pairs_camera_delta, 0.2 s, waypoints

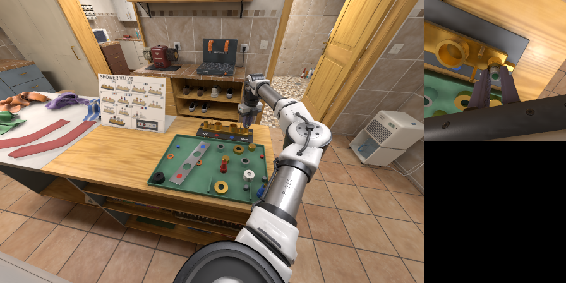R 185 -91 757, 1 74 68, 92 -27 28, 16. Base. Camera 1381, 0 -74 -67

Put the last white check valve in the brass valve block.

position x=+0 y=+3 z=+3 rotation rx=-0.2 ry=-0.2 rz=-0.2 grip=-16 | base forward=+0 left=+0 turn_left=+0.0
